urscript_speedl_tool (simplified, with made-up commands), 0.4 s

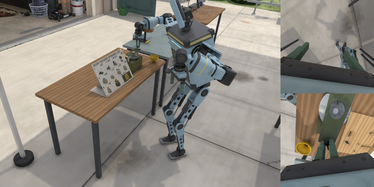R 24 915 2237, 0 100 0, -100 0 -1, 14. L 263 753 1220, 0 100 0, -34 0 94, 110. Base. Camera 1134, 3 55 83, 100 -5 0

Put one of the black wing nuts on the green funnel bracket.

right: speedl(in_tool([0.000, 0.000, 0.032, 0.00, 0.00, 0.00]), a=5)
right: rq_move(255)
left: speedl(in_tool([0.000, 0.000, 0.000, 0.00, 0.00, 0.00]), a=5)
left: rq_move(0)
set_base([0.000, 0.000, 0.000])
